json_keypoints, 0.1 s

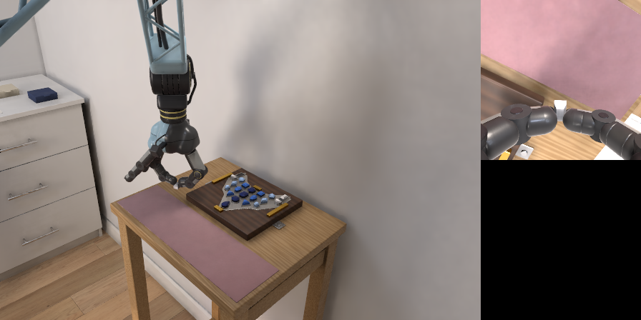R 722 213 925, 1 0 -100, -31 95 0, 5, tips 0 -16 158, 30 120 161, 0 12 160, -30 115 164. Camera 155 -405 1449, 70 53 -48, 61 -79 3
{"arm": {"points": [721.2, 213.5, 1045.3, 726.0, 201.4, 925.3, 718.4, 225.0, 925.2], "thumb": [0.0, -16.0, 157.8], "index": [30.3, 120.0, 161.3], "middle": [0.0, 12.1, 160.0], "ring": [-30.3, 115.0, 164.3]}}

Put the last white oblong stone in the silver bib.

{"arm": {"points": [779.6, 189.2, 1047.1, 781.8, 178.2, 927.1, 778.3, 199.7, 927.1], "thumb": [0.0, -15.6, 157.1], "index": [30.3, 120.0, 161.4], "middle": [0.0, 10.4, 159.5], "ring": [-30.3, 115.1, 164.1]}}
